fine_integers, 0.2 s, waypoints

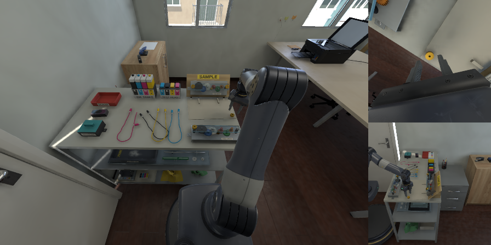R 568 -160 60, 0 0 -100, 61 79 0, 43. Base. Head 0 50. Camera 18 153 594, 64 0 -77, 0 -100 0
56850,-15985,5991,10105,29743,-5,4313,0,0,0,-6,8712

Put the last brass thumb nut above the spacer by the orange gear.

56828,-16076,3526,10106,29743,-3,4313,-7,-3,-2,4,8712
